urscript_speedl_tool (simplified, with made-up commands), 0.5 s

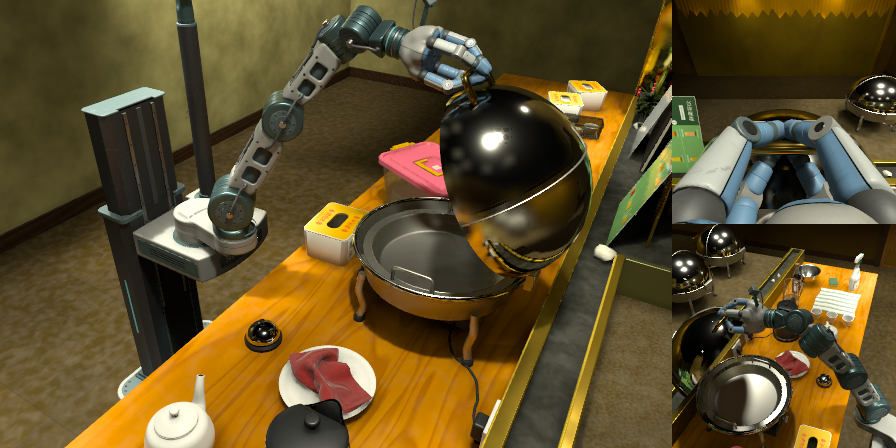R 272 302 1011, 84 17 -51, -47 70 -54, 0, tips 0 -8 158, 10 0 158, 0 10 155, -10 0 157. Camera 886, 1 53 85, 100 -1 0

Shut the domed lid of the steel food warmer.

speedl(in_tool([-0.113, 0.113, -0.155, -0.22, -0.21, -0.01]), a=5)
rq_move(255)
set_thumb([0.000, 0.006, -0.004])
set_index([-0.008, 0.000, -0.008])
set_middle([0.000, -0.009, -0.007])
set_ring([0.009, 0.000, -0.008])
